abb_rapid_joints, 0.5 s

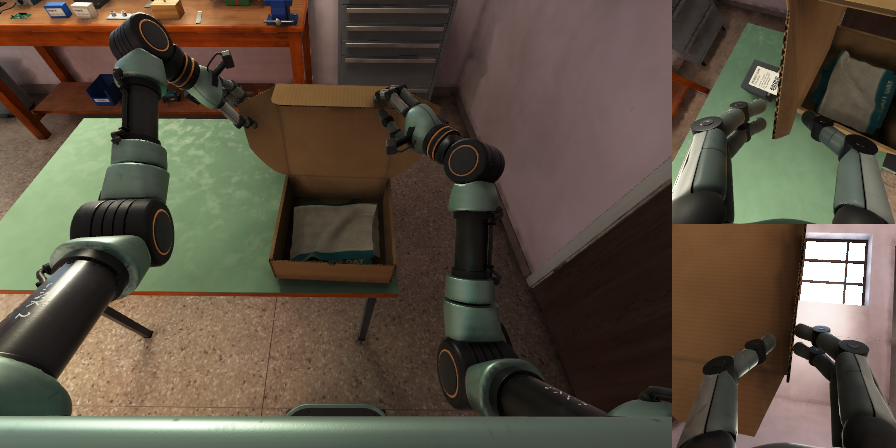R joints 19 -5 107 36 -54 -38, 677 -97 371, 85 51 -14, 6 16 99, 19, tips 0 -17 146, 12 19 146, -12 17 146. L joints 58 9 59 37 -95 22, 734 202 317, 36 -49 -79, -91 -37 -18, 39, tips 0 29 145, 12 -27 147, -12 -28 147. Torso joints 761. Base. Head 0 54. Camera 127 0 733, 58 0 -81, 0 -100 0
T_ROB_R: MoveAbsJ [19.5,-4.8,107.4,35.7,-54.0,-38.5], vmax, fine, tool0;
T_ROB_R: g_MoveTo 18.6;
T_ROB_R: Set_thumb [0.0,-17.5,145.6];
T_ROB_R: Set_index [11.5,19.2,146.1];
T_ROB_R: Set_middle [-11.5,17.4,146.1];
T_ROB_L: MoveAbsJ [57.7,9.0,59.4,36.9,-94.7,22.5], vmax, fine, tool0;
T_ROB_L: g_MoveTo 39.1;
T_ROB_L: Set_thumb [0.0,28.7,145.3];
T_ROB_L: Set_index [11.5,-27.4,146.9];
T_ROB_L: Set_middle [-11.5,-27.6,146.7];
Set_torso [761.1];
Set_base [0.0,0.0,0.0];
Set_head [0.1,54.4];

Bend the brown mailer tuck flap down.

T_ROB_R: MoveAbsJ [19.6,-4.5,107.7,36.2,-54.6,-36.5], vmax, fine, tool0;
T_ROB_R: g_MoveTo 30.0;
T_ROB_R: Set_thumb [0.0,-23.4,145.8];
T_ROB_R: Set_index [11.5,24.7,146.4];
T_ROB_R: Set_middle [-11.5,22.3,146.1];
T_ROB_L: MoveAbsJ [57.7,9.0,59.3,36.9,-94.7,22.4], vmax, fine, tool0;
T_ROB_L: Set_thumb [0.0,28.8,145.3];
T_ROB_L: Set_index [11.5,-27.5,146.9];
T_ROB_L: Set_middle [-11.5,-27.2,146.7];
Set_base [0.1,0.0,0.0];
